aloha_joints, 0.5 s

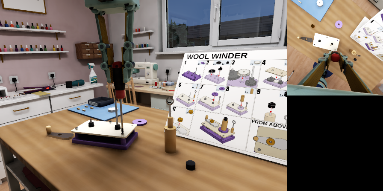R joints -2 22 125 0 33 -16, 610 15 220, 0 0 -100, 31 -95 0, 31. Torso joints 160. Base. Camera 208 -296 270, 84 49 -22, 50 -87 -4
[-0.026, 0.378, 2.177, -0.002, 0.584, -0.286, 0.17, 0.160, 0.000, 0.000, 0.000]

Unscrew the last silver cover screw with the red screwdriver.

[-0.024, 0.378, 2.178, -0.005, 0.585, 0.532, 0.00, 0.160, 0.000, 0.000, 0.000]
